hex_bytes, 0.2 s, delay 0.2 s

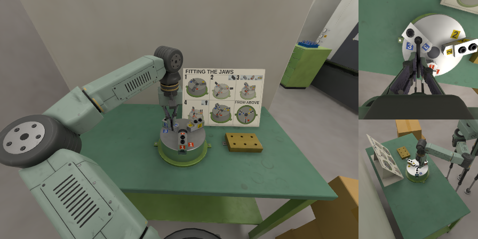R -34 362 441, 0 100 0, 99 0 16, 7. Base. Camera 528, 0 63 78, 100 0 0

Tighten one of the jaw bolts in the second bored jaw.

8007FD7F8800800800FFF800800800
